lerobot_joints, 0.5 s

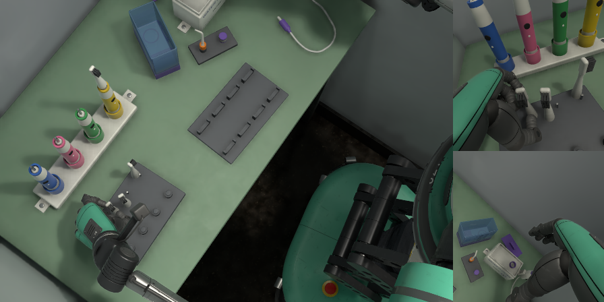R joints 66 27 -21 96 34 -109 22, 575 -223 354, 0 0 -100, 100 0 0, 96, tips 15 -12 123, 21 106 124, 4 106 125, -13 107 122, -28 104 102. L joints 41 32 -24 67 62 -55 2, 628 243 37, -4 -40 -91, -99 11 0, 13, tips 18 -27 107, 18 -67 108, 7 -43 74, -10 -40 66, -21 -39 59. Torso joints 284. Base. Camera 344 348 1309, 9 -24 -97, -91 -42 2
{"right_j1.pos": 66.2, "right_j2.pos": 27.0, "right_j3.pos": -20.7, "right_j4.pos": 96.0, "right_j5.pos": 34.3, "right_j6.pos": -109.0, "right_j7.pos": 22.4, "right_grip.pos": 100, "right_thumb_x.pos": 14.9, "right_thumb_y.pos": -12.0, "right_thumb_z.pos": 123.1, "right_index_x.pos": 21.1, "right_index_y.pos": 105.6, "right_index_z.pos": 124.2, "right_middle_x.pos": 3.9, "right_middle_y.pos": 106.3, "right_middle_z.pos": 125.3, "right_ring_x.pos": -12.5, "right_ring_y.pos": 106.7, "right_ring_z.pos": 121.6, "right_little_x.pos": -28.1, "right_little_y.pos": 104.4, "right_little_z.pos": 102.2, "left_j1.pos": 40.5, "left_j2.pos": 31.9, "left_j3.pos": -24.4, "left_j4.pos": 66.8, "left_j5.pos": 62.0, "left_j6.pos": -55.4, "left_j7.pos": 1.8, "left_grip.pos": 14, "left_thumb_x.pos": 17.5, "left_thumb_y.pos": -27.0, "left_thumb_z.pos": 106.7, "left_index_x.pos": 17.6, "left_index_y.pos": -66.8, "left_index_z.pos": 108.1, "left_middle_x.pos": 6.7, "left_middle_y.pos": -43.4, "left_middle_z.pos": 73.6, "left_ring_x.pos": -9.9, "left_ring_y.pos": -40.0, "left_ring_z.pos": 65.9, "left_little_x.pos": -21.4, "left_little_y.pos": -38.8, "left_little_z.pos": 59.4, "t1.pos": 284.2, "forward.pos": 0.0, "left.pos": 0.0, "turn_left.pos": 0.0}

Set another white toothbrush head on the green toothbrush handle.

{"right_j1.pos": 66.2, "right_j2.pos": 27.0, "right_j3.pos": -20.7, "right_j4.pos": 96.0, "right_j5.pos": 34.3, "right_j6.pos": -109.0, "right_j7.pos": 22.4, "right_grip.pos": 100, "right_thumb_x.pos": 14.9, "right_thumb_y.pos": -12.0, "right_thumb_z.pos": 123.1, "right_index_x.pos": 21.1, "right_index_y.pos": 105.6, "right_index_z.pos": 124.3, "right_middle_x.pos": 3.9, "right_middle_y.pos": 106.3, "right_middle_z.pos": 125.3, "right_ring_x.pos": -12.6, "right_ring_y.pos": 106.7, "right_ring_z.pos": 121.6, "right_little_x.pos": -28.1, "right_little_y.pos": 104.3, "right_little_z.pos": 102.2, "left_j1.pos": 40.4, "left_j2.pos": 31.8, "left_j3.pos": -24.5, "left_j4.pos": 66.8, "left_j5.pos": 61.9, "left_j6.pos": -55.2, "left_j7.pos": 1.9, "left_grip.pos": 9, "left_thumb_x.pos": 17.5, "left_thumb_y.pos": -32.0, "left_thumb_z.pos": 106.7, "left_index_x.pos": 17.6, "left_index_y.pos": -61.8, "left_index_z.pos": 108.1, "left_middle_x.pos": 6.7, "left_middle_y.pos": -43.4, "left_middle_z.pos": 73.7, "left_ring_x.pos": -9.9, "left_ring_y.pos": -40.0, "left_ring_z.pos": 65.6, "left_little_x.pos": -21.6, "left_little_y.pos": -39.3, "left_little_z.pos": 58.8, "t1.pos": 284.3, "forward.pos": 0.1, "left.pos": 0.0, "turn_left.pos": 0.0}
